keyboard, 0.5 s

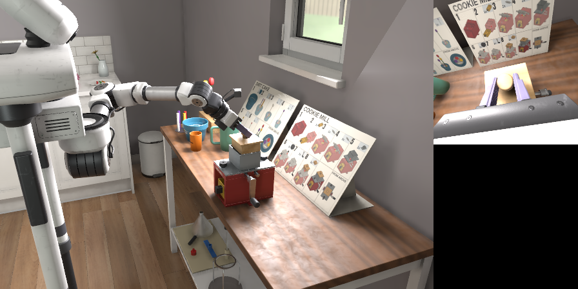R 97 464 1218, 68 69 26, 36 0 -93, 31. Base. Camera 716, 0 39 92, 100 1 0

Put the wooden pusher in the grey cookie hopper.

> a6 w4 x31
